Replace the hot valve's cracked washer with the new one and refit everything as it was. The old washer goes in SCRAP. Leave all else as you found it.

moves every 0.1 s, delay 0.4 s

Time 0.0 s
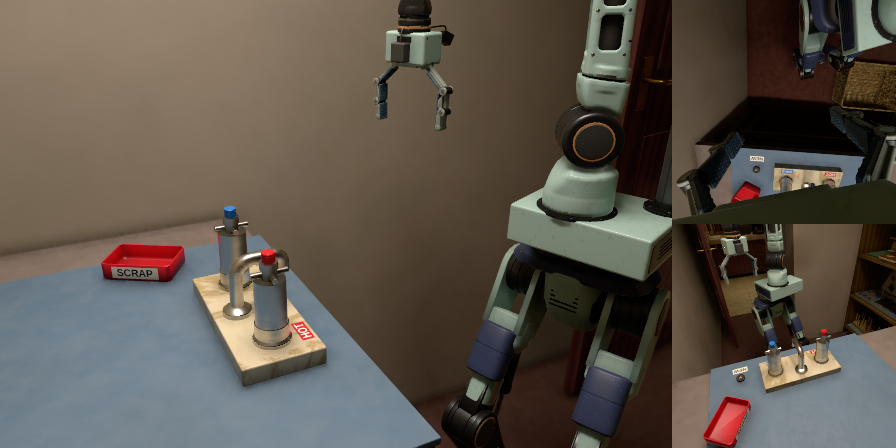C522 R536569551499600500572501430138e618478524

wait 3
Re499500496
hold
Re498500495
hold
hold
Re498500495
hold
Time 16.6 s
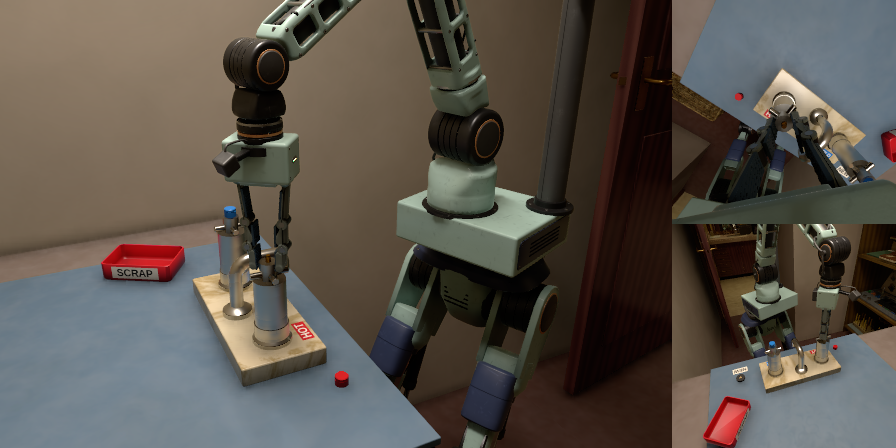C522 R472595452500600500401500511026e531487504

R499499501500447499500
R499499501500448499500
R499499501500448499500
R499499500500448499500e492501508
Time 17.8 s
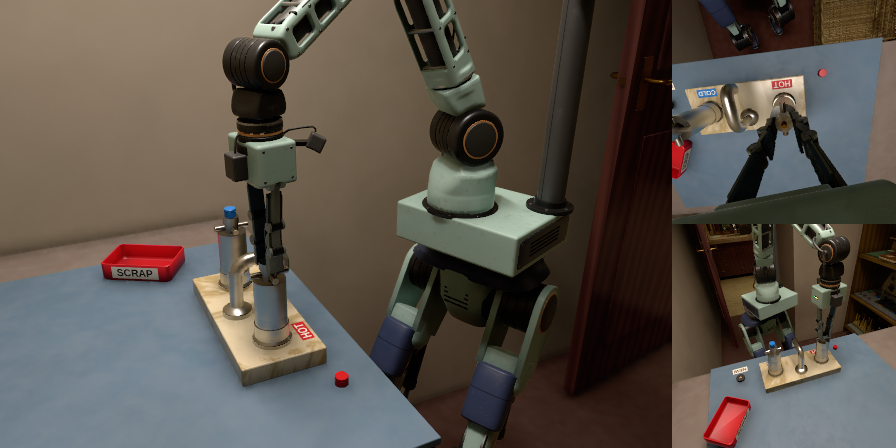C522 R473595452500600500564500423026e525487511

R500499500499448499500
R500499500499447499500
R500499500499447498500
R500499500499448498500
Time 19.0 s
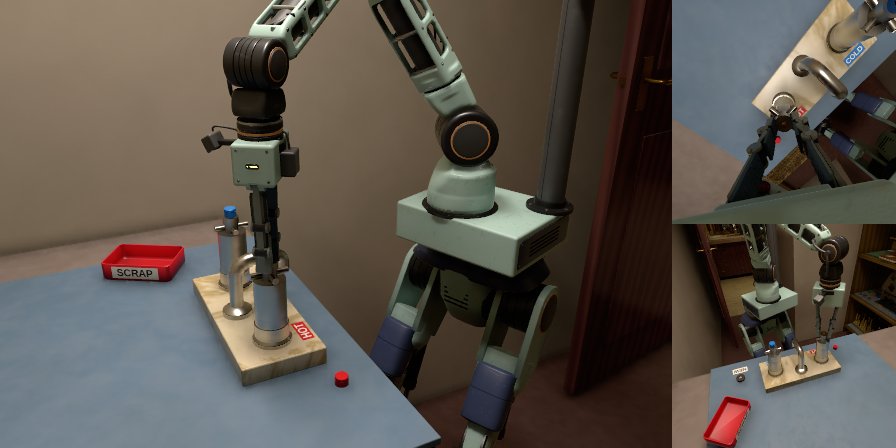C522 R472595452499600500506500600026e513492522

R500499500500470499500
hold
hold
R500499500499500499500
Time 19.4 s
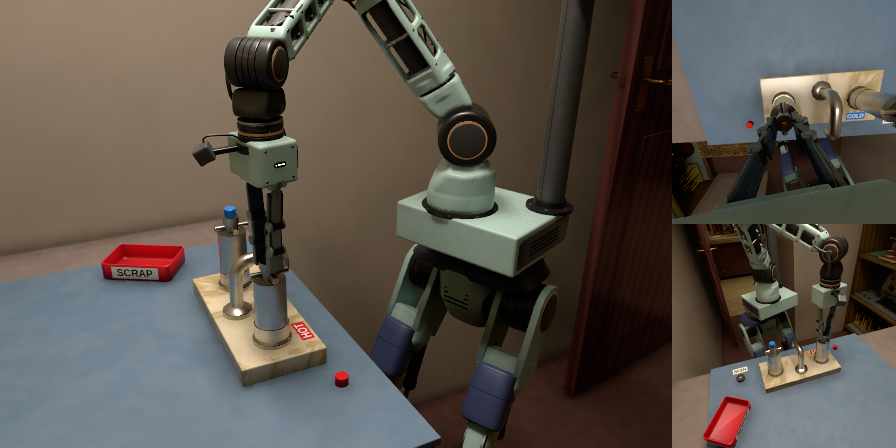C522 R472595452499600500440499580026e508495527

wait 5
R500498500
hold
hold
R500498500500500499513
hold
hold
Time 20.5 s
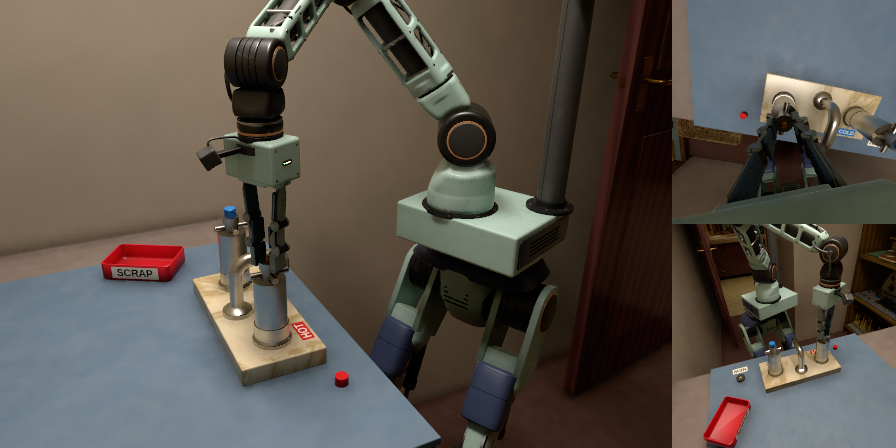C522 R472595452499600500421499562026e505497528

hold
hold
hold
R501500500500512500500
R501500500500535501500e509493494
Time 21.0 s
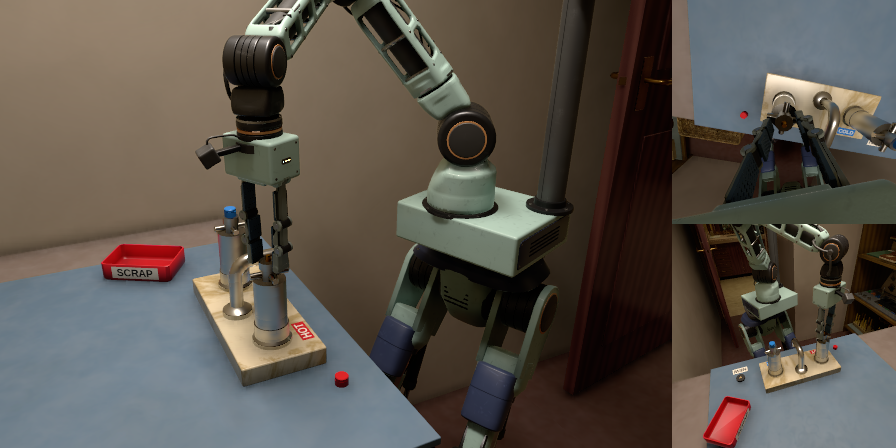C522 R472595452500600500421500562039e505497528

R500500500500550501500
R500500501500554500500
R500500500500555500500
R500500500501554500500
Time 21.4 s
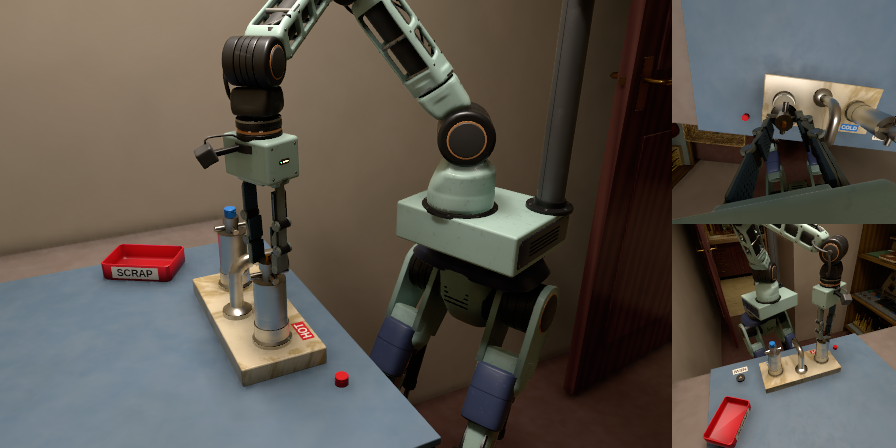C522 R472595452500600500431500572039e506497528

R500500500501554500500
R500500500501555500500
R500500500501555500500
R500500500500555500500
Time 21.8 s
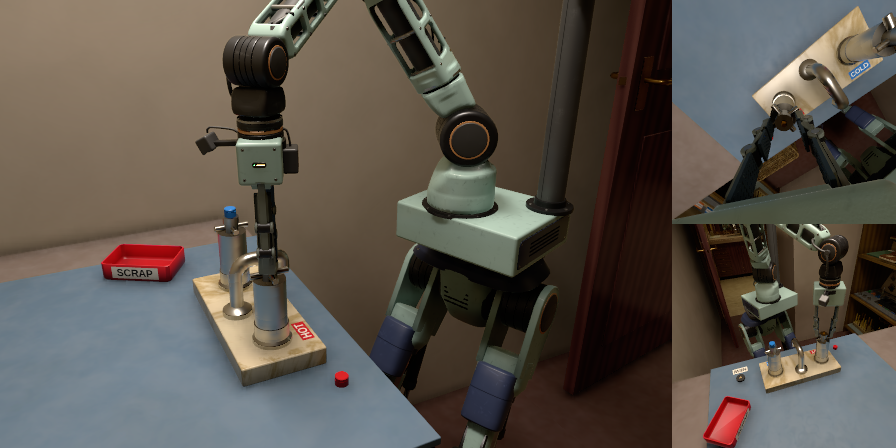C522 R473595452500600500506500600039e512492523

R500500500500554501500
R500500500501555501500
R500500500501555500500e505498493
R500500500500555500500
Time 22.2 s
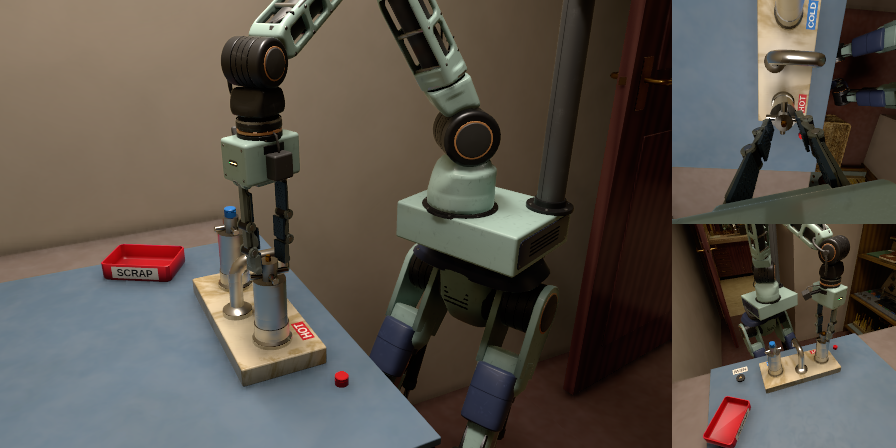C522 R472595452500600500578500563039e517490518

R500500500500555500500
R500500500501555500500
R500500500501555500500
R500500500501554500500
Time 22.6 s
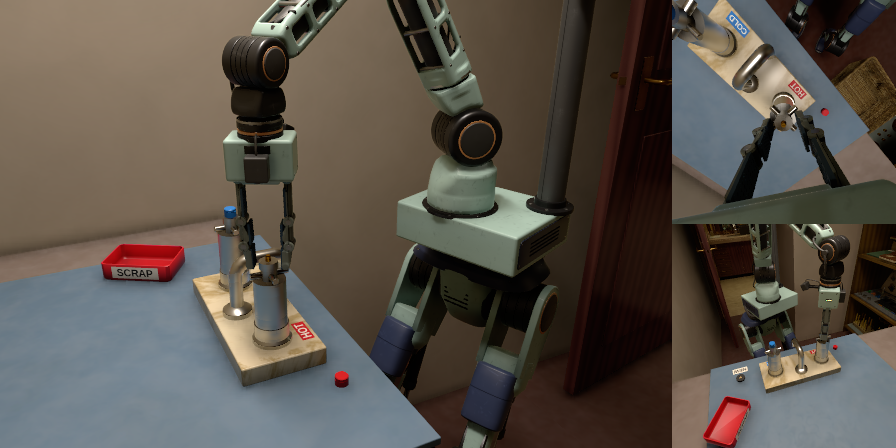C522 R473595452500600500600500495039e522488514

R500500500500554500500
R500500500500554500500
R500500501501555500500
R500500500501555501500e504500496
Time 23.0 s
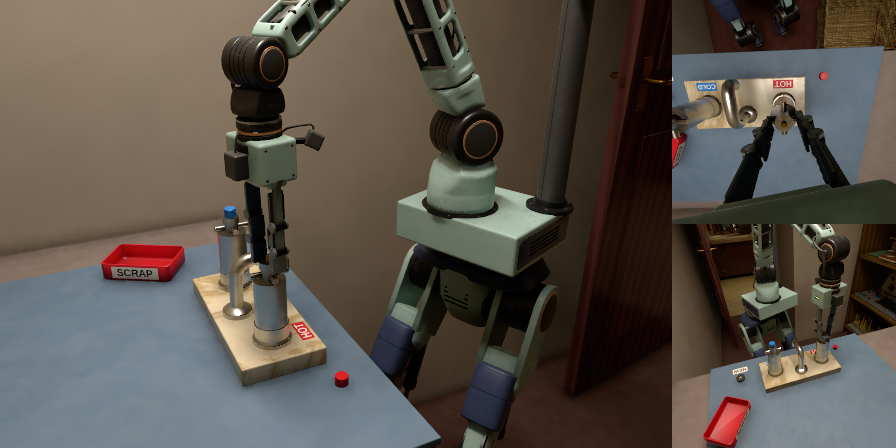C522 R472595452500600500554500416039e525487511

R500500500501555501500
R500500500500555500500
R500500500500555500500
R500500500501554500500
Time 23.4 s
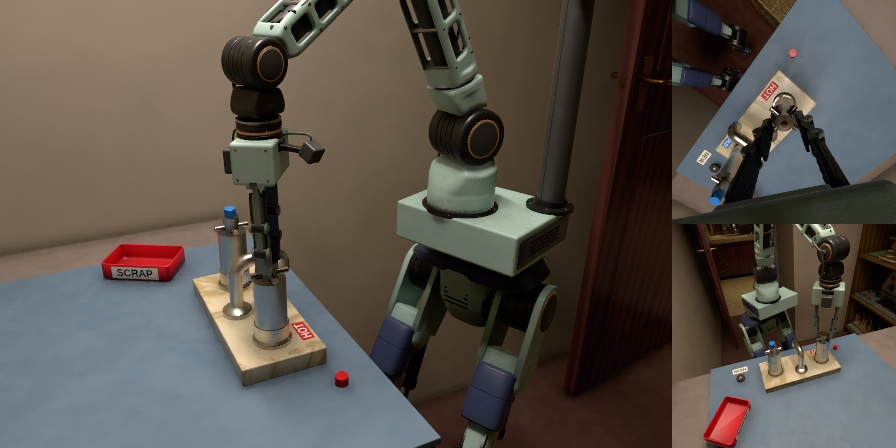C522 R472595452500600500475500403039e527487508

R500500500501555500500
R500500500501555501500
R500500500501555501500
R500500500500555501500
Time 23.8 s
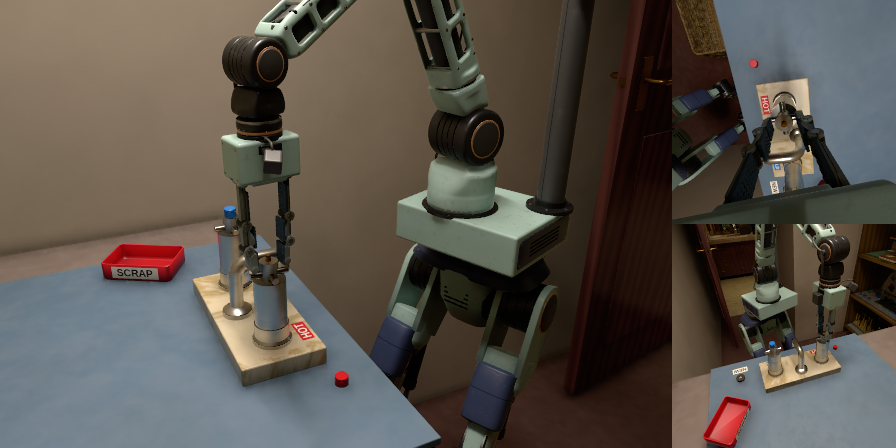C522 R472595452500600500411500454039e530486506

R500500500500546500500
R500500500500530500500
R500501500501519500500e506501491
R500501500501515500500e515502480
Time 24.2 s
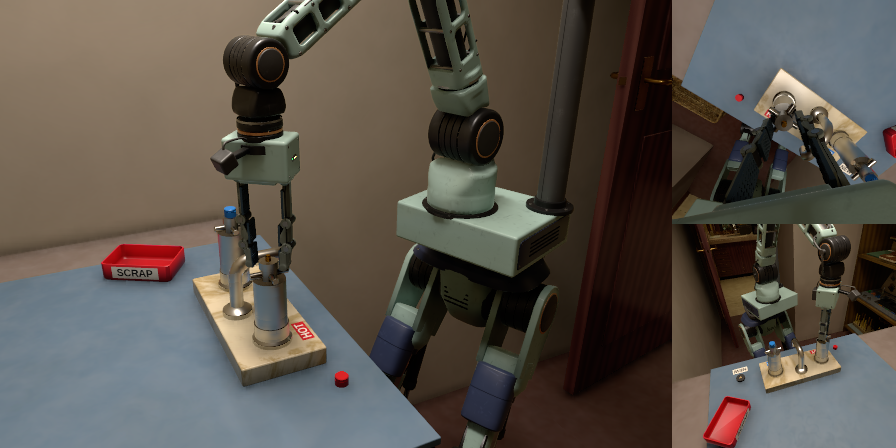C522 R472595452500600500406500535039e532486503

R500500500500515500500e521504472
R500500500500515500500e523506470
R500500501500515501500e522508469
R499499500500512501500e519508474
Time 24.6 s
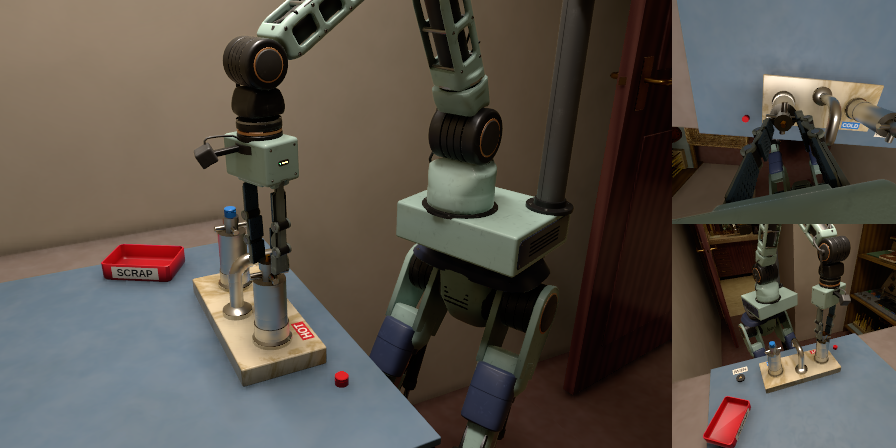C522 R472595452500600500430500572039e534487501

R499498500501507501500
hold
R499500501500500500500
hold
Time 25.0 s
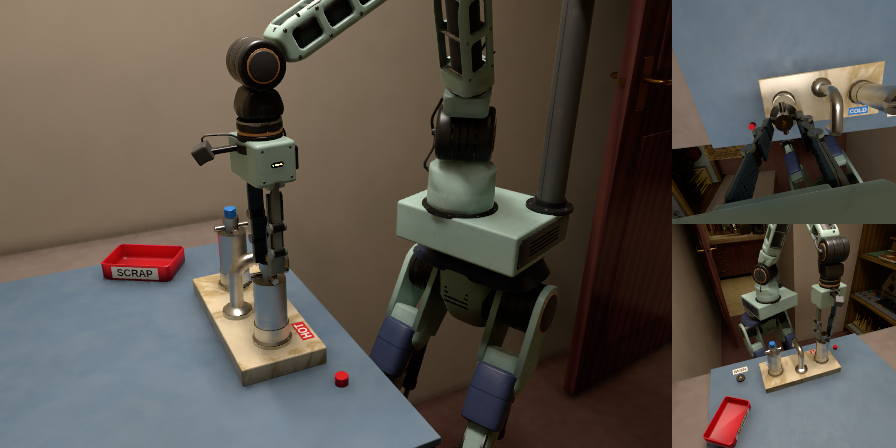C522 R473595452500600500448501585039e544489488

hold
hold
hold
R500501500
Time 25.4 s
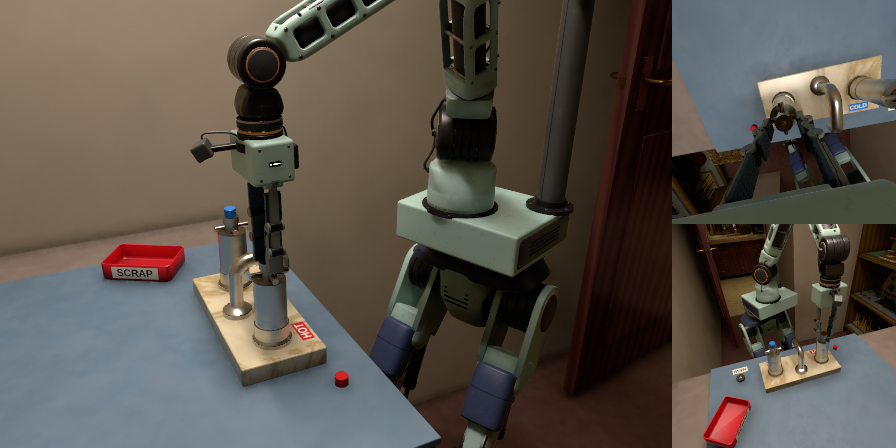C522 R472595452500600500451500587039e546490485

hold
hold
hold
R500500500500500500460
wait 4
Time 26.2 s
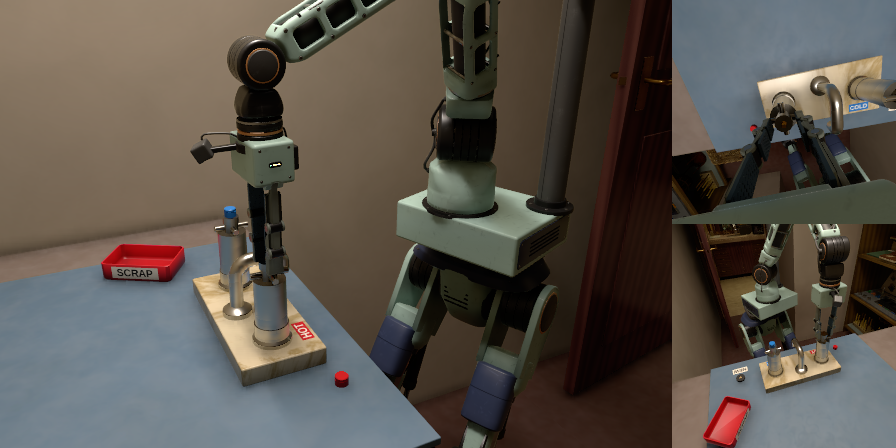C522 R472595452500600500451500587039e546490485

hold
R500500500500491500500
R500500500500470500500
R500500501500453500500
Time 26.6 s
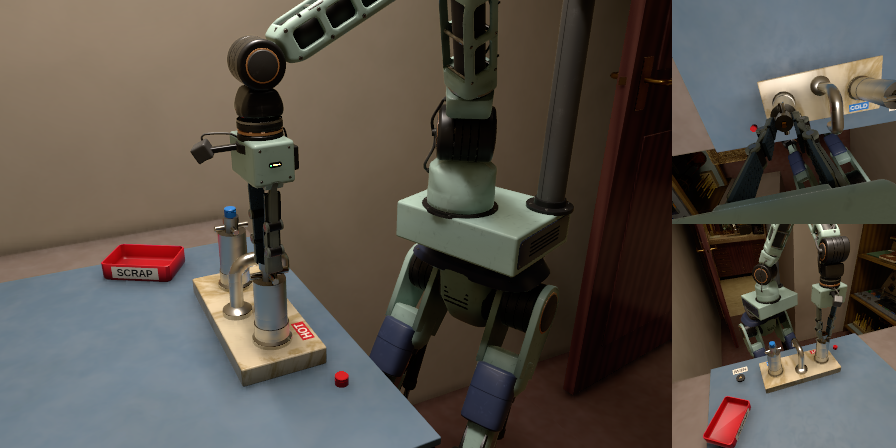C522 R472595452500600500451500587029e546490485

R500500501500446500500
R500500501500445499500
R500500501500446499500
R500500501499445499500
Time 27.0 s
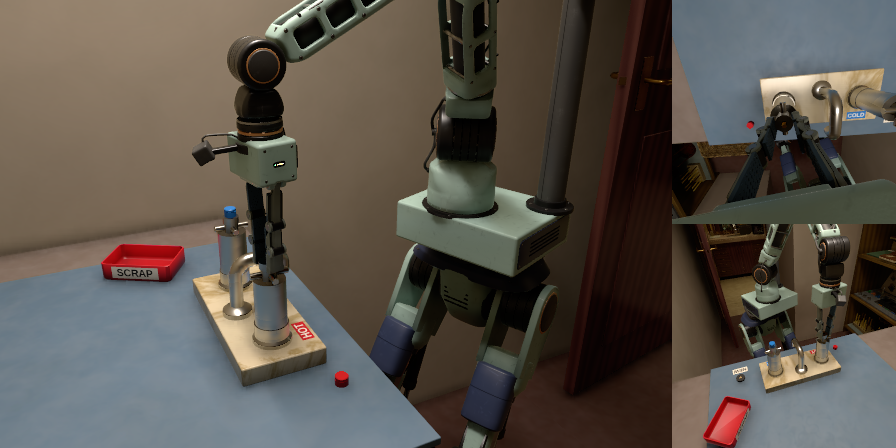C522 R472595452500600500434500575028e545490486

R500499501499445499500
R500499501500446499500
R499499501500445499500
R499499501500445499500
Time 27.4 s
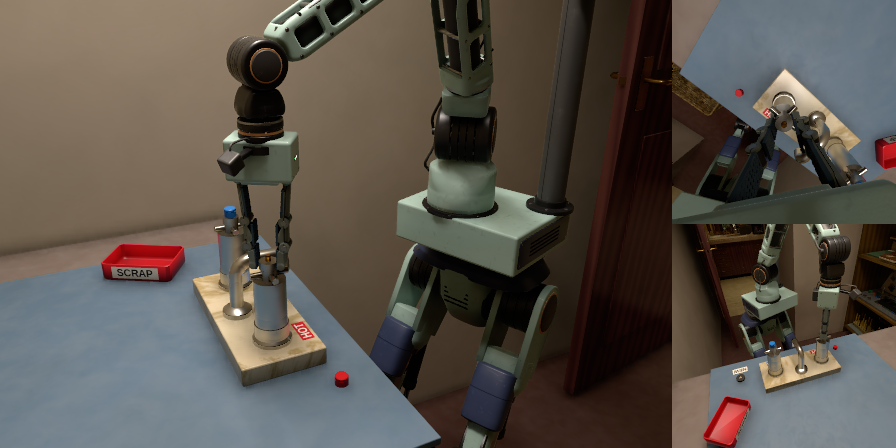C522 R473595452499600500400499502028e542488491

R499499501500444499500
R499499500500444499500
R499499500500446499500
R499499500500446500500
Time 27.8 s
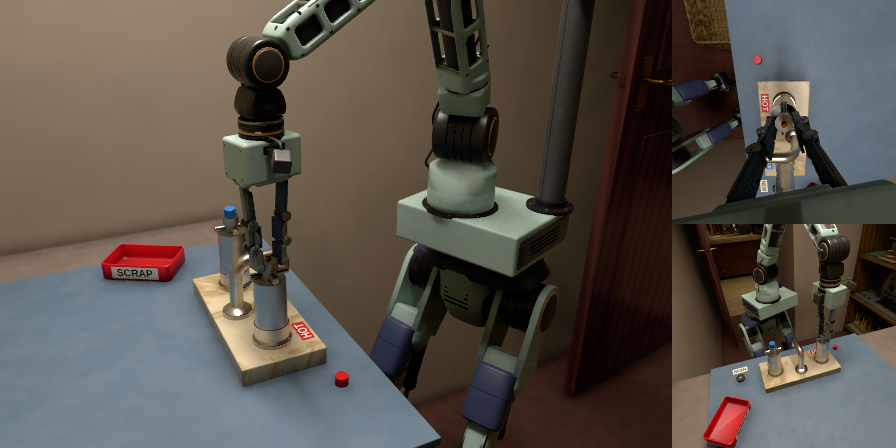C522 R473595452499600500431499428028e539487495

R499499500500445500500
R499499500500444500500
R499499500499444500500
R499499500499446499500
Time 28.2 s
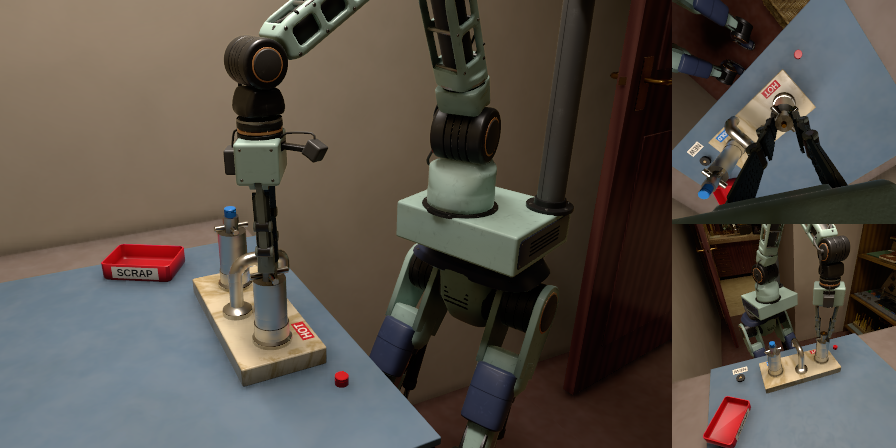C522 R473595452500600500507500400028e537487498

R499499500499446499500
R500499500499445499500
R500499500499445499500
R500498500499445499500e497500503
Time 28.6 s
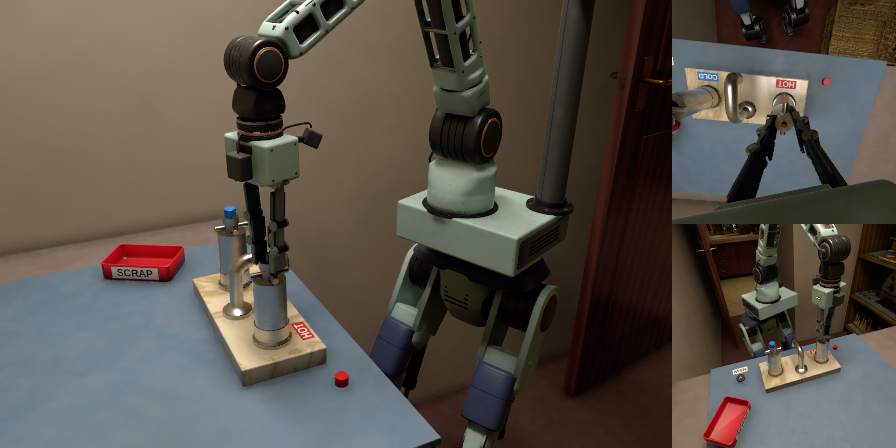C522 R473595452500600500579500439028e534486500

R500498500499444499500
R500498500500445499500
R500498500500445499500
R500498500500445499500
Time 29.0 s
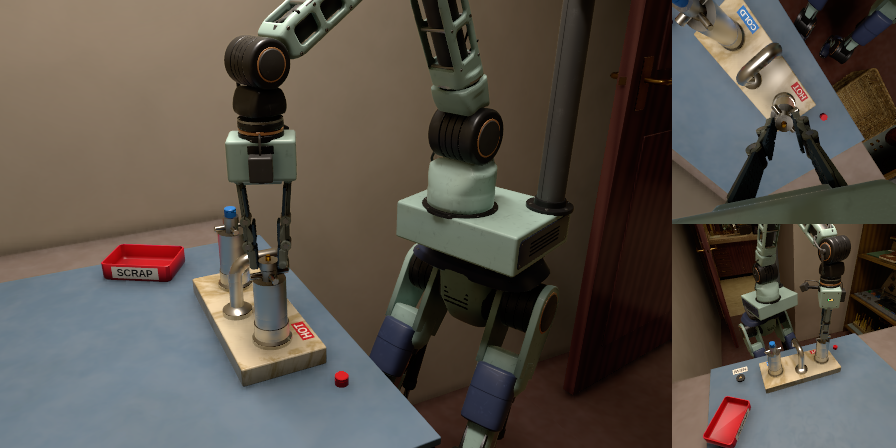C522 R472595452499600500599501517028e533486503

R500498500500445499500
R500498500500445499500
R500498500500445499500
R500498500500451500500
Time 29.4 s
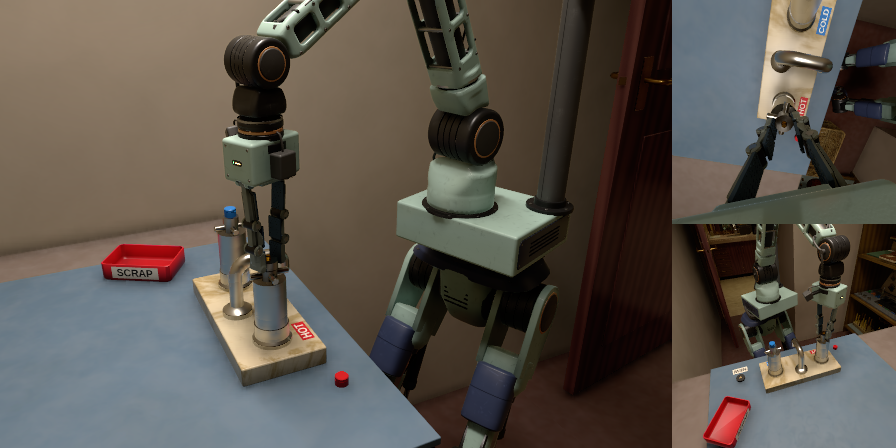C522 R472595452499600500553501585028e531486505

R500498500500467500500
R500498500500479500500
R500498500500483500500e496501507
R501499501500484500500e485503517
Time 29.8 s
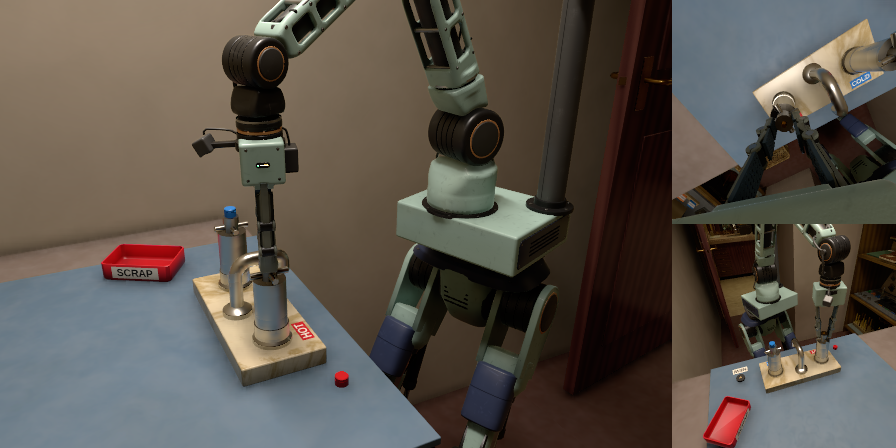C522 R472595452500600500473500596028e529486507

R501499501500484499500e477506525
R501498501500484499500e472509528
R500498500499488500500e478509523
R500497500
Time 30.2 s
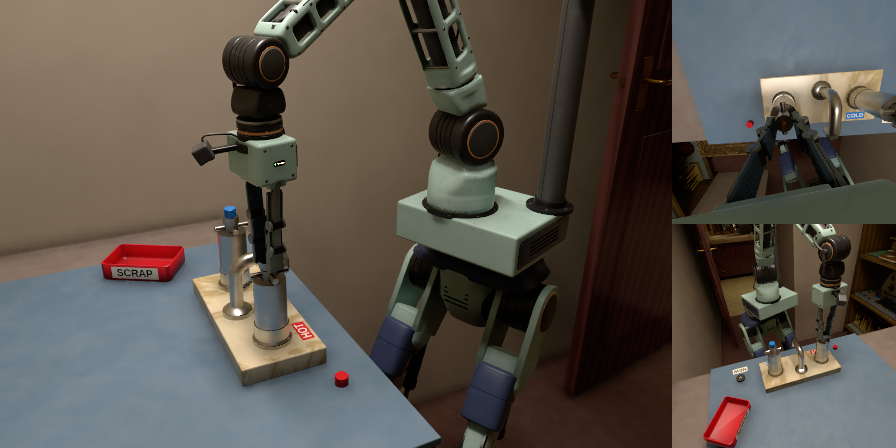C522 R472595452500600500437499578028e527487509

hold
hold
R500497500500500500511
hold
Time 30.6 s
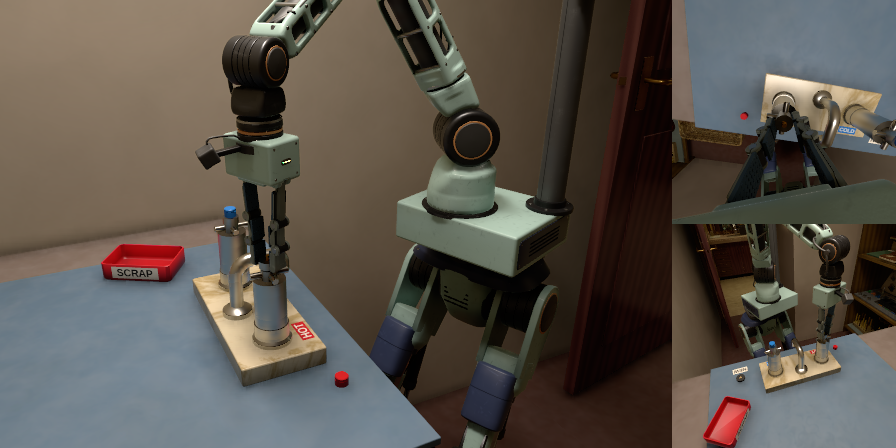C522 R472595452499600500422499562028e517490519

hold
hold
R501501500500512499500
R501501500500534499500
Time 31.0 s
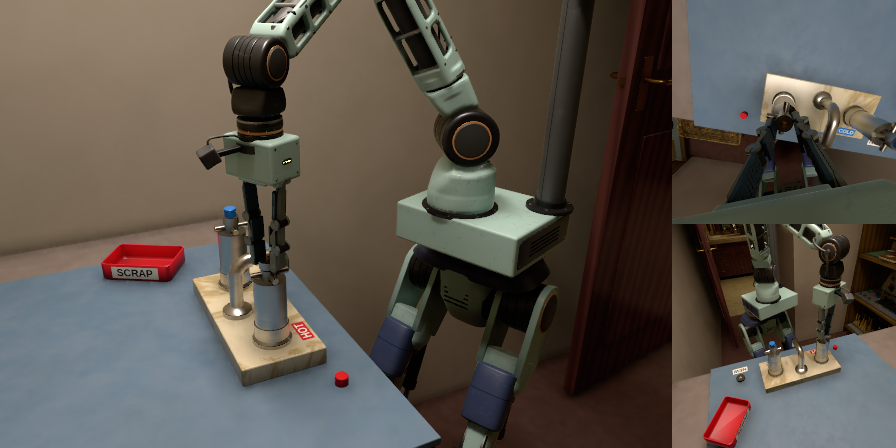C522 R472594452499600501421499562029e516490519

R500501500500550500500
R500500500500555501500
R501500500501554500500
R500500500501555500500
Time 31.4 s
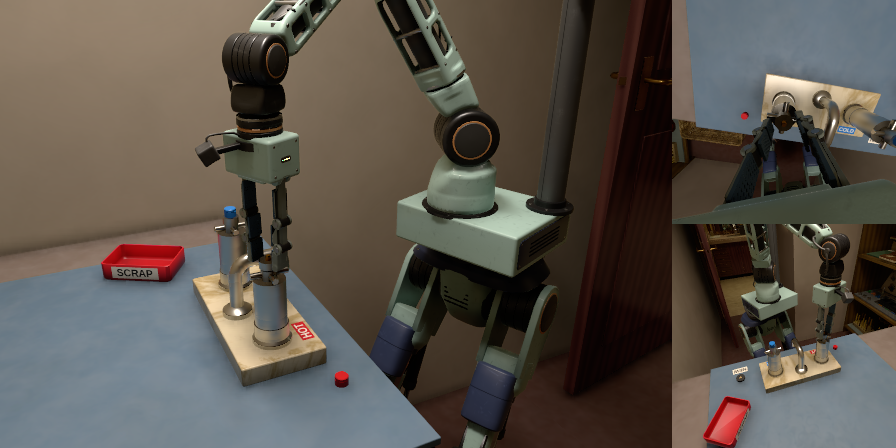C522 R472594452500600500426500567039e517490519

R500500500501555500500
R500500501501554500500
R500500500501554501500
R500500499500555501500
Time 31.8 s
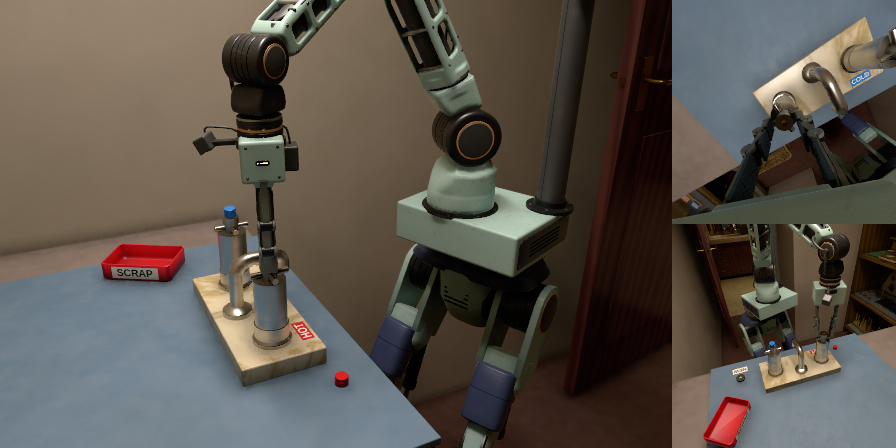C522 R473594452500600500496500600039e521488515

R500501500500555500500
R500501501501555500500
R500500500501555500500
R501500499501555500500
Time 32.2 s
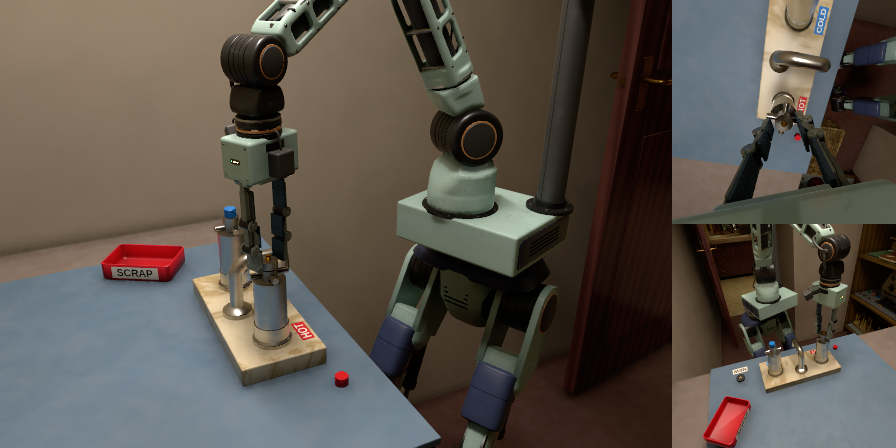C522 R472594452500600500571500571039e524487512

R500500500500554500500
R500500500500555501500
R500500500501555501500e503499497
R500500500501555500500
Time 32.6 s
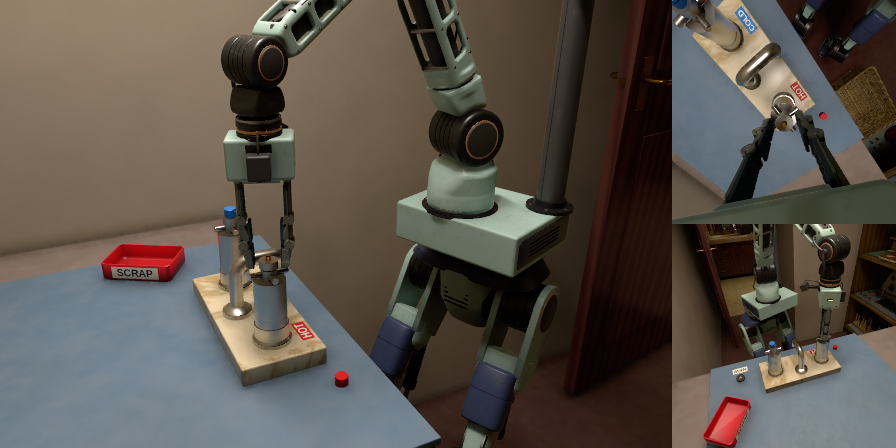C522 R472594452500600500600500494039e527487509

R499501501500555500500
R500500500500555500500
R501500500501555500500
R500500500501556500500
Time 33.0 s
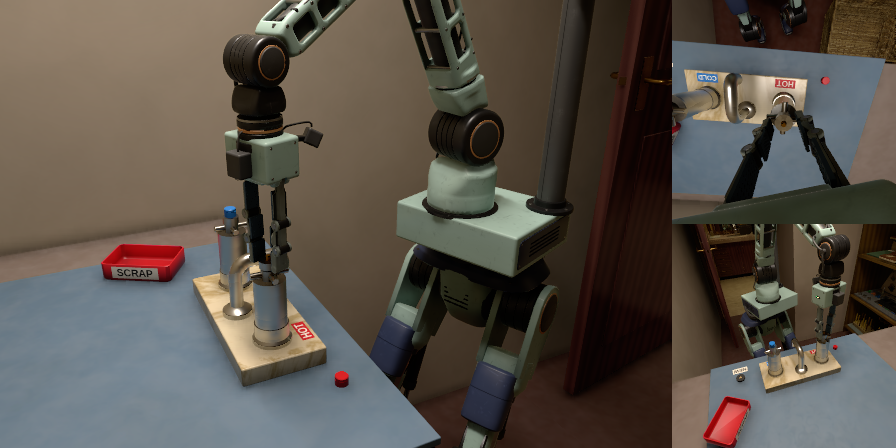C522 R473594452500600500563500423039e529486507

R500501500500555500500
R500500500500554501500
R500500500501555501500
R500500500501555500500
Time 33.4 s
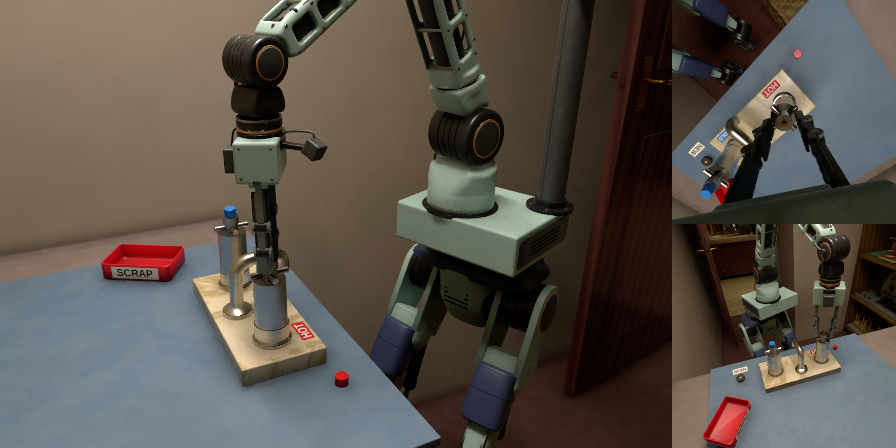C522 R472594452500600500485500401039e531486505

R500500500500555500500
R500500500500555500500
R500500500501555501500
R500501500501555501500
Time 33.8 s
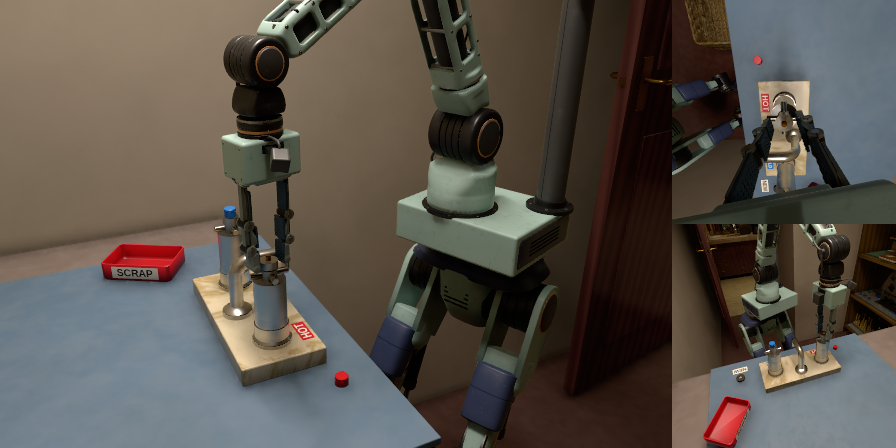C522 R473594452500600500417500445039e533486502

R500500500500546500500
R500500500500530500500
R499500500501520500500
R500501500501516500500e506502492
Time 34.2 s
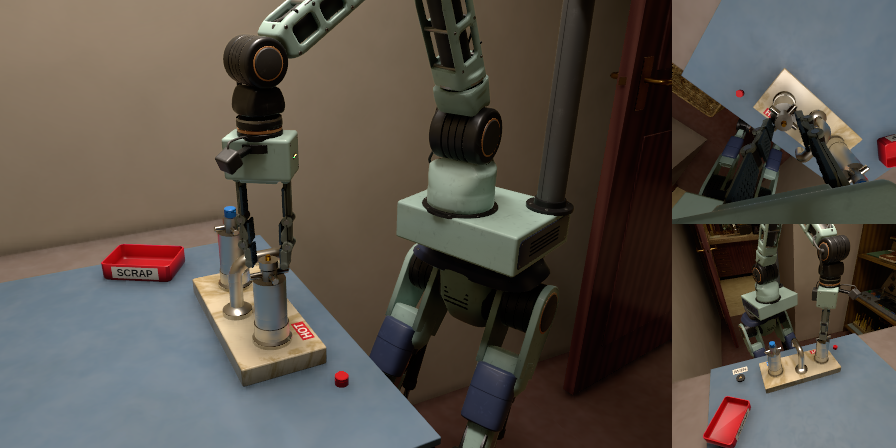C522 R472594452500600500403500525039e535486499

R501501500500515500500e515504480
R501500500500516500500e522507470
R500499500500516500500e523510468
R498499500500511501500e516508478
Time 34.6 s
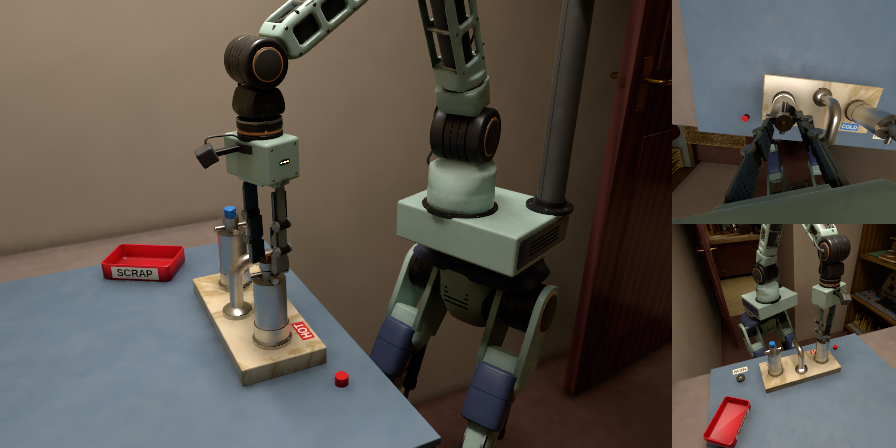C522 R472595452500600500429500570039e537487498

hold
hold
R500500501500500500495
hold
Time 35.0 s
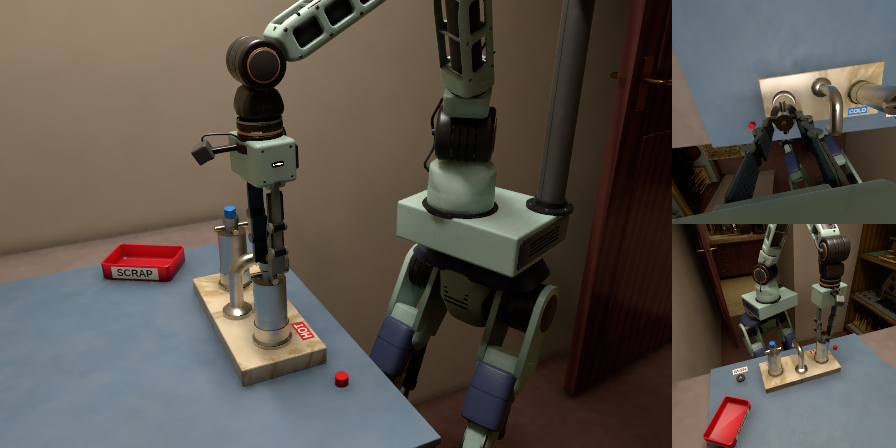C522 R473595452501600500448500585039e545490487

R500500500
hold
R500500500500500500465
R500500500
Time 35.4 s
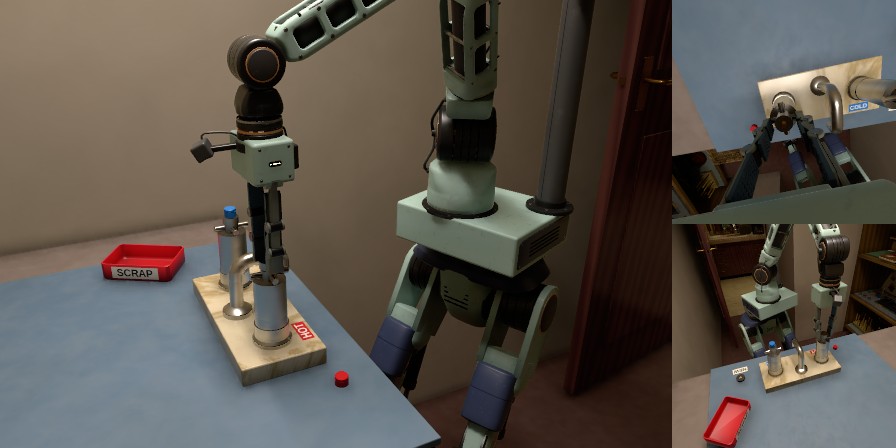C522 R472595452500600500451500587039e546490485

hold
hold
hold
hold
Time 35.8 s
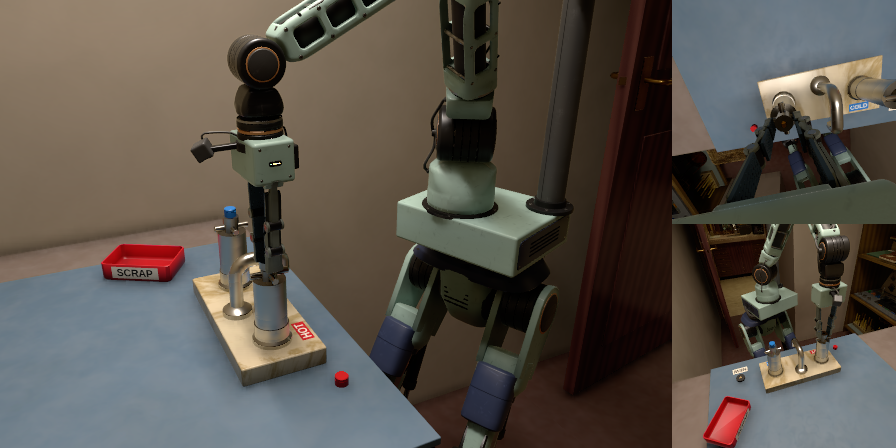C522 R473595452500600500451500587029e546490485

R500500500500498500500
R500500500500481500500
R500500500500460500500
R500500500500448500500
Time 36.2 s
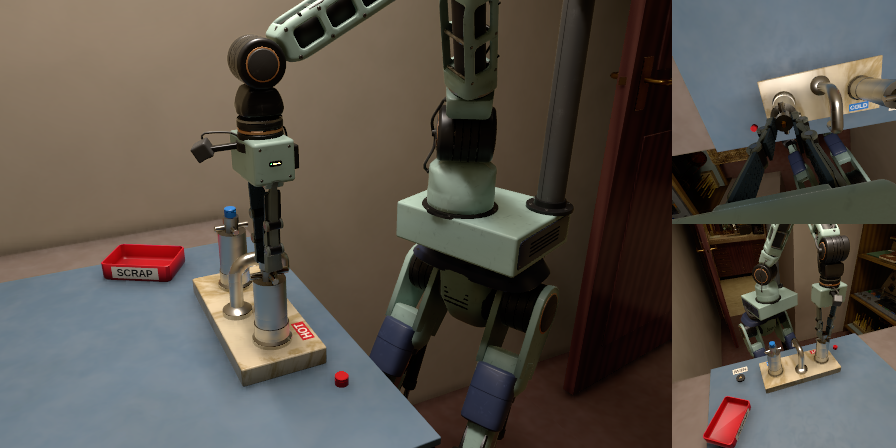C522 R473595452500600500451500587026e546490485

R500500500500445500500
R500499500500445499500
R500499500500445499500
R500499500499446499500
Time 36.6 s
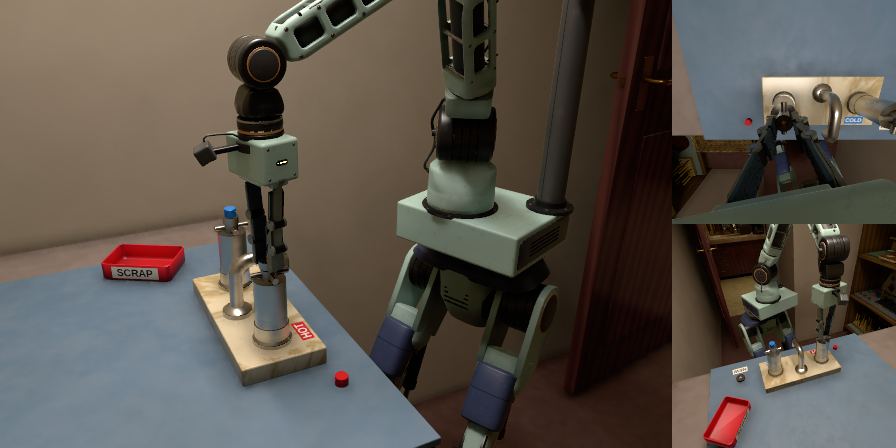C522 R473595452500600500427500569026e545490487

R500499500499445499500
R500499500499445499500
R500499500499445499500
R500499500500446499500
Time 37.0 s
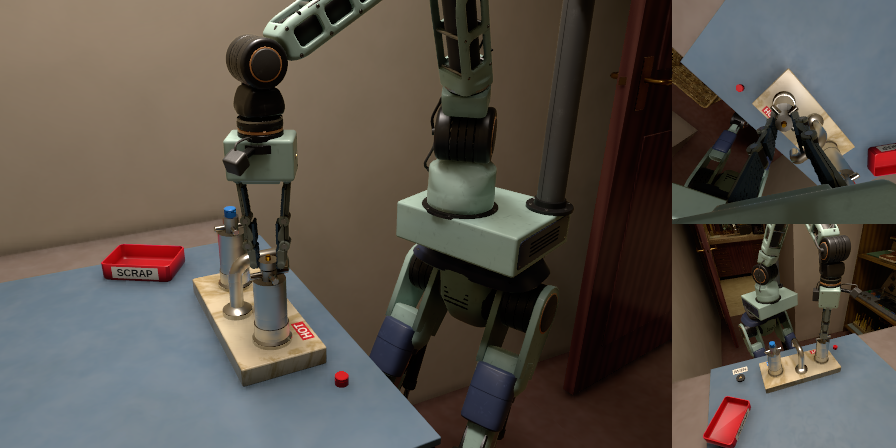C522 R473595452500600500400500492026e542488491

R500499500500445499500
R500498500500445499500
R500498500500446499500
R500498500500446499500
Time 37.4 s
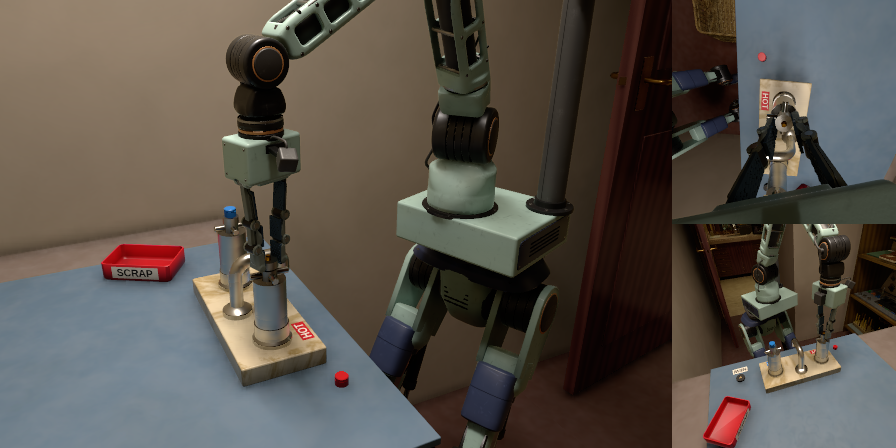C522 R473594452499600500438500421026e539487495

R500498500500445499500
R500498500500445499500
R500498500500445499500
R500498500500445499500
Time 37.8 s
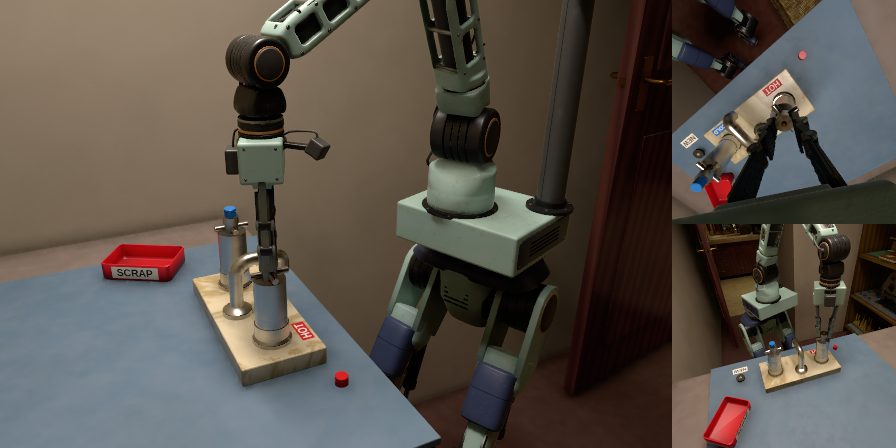C522 R473594452499600500516500401026e537487498

R500498500500447499500
R500498500500464499500
R500498500500485499500
hold
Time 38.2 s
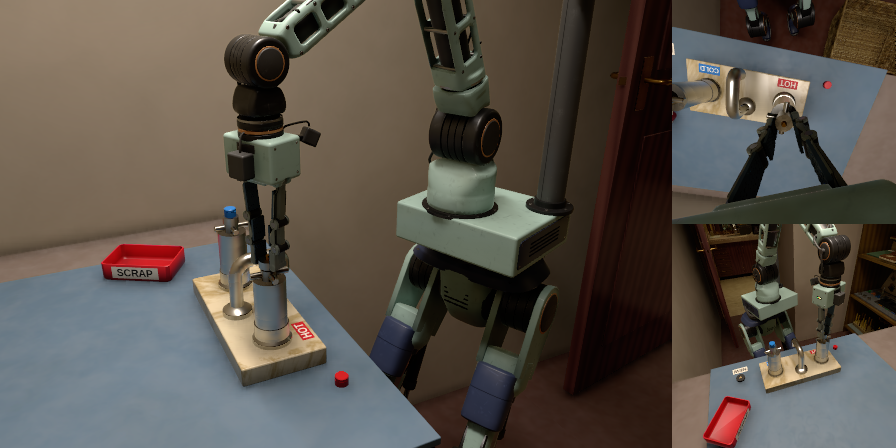C522 R473594452500600500578500437026e535486501

hold
R500498500500477499500
R500498500499454499500
R500498500499446499500
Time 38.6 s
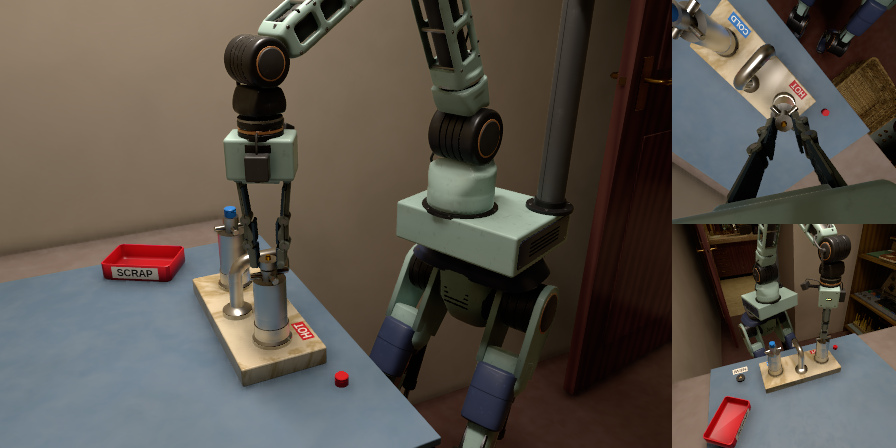C522 R472594452499600500600501496026e533486502

R500498500500445499500
R500498500500445499500e497500502
R500498500500445499500
R500498500500445499500
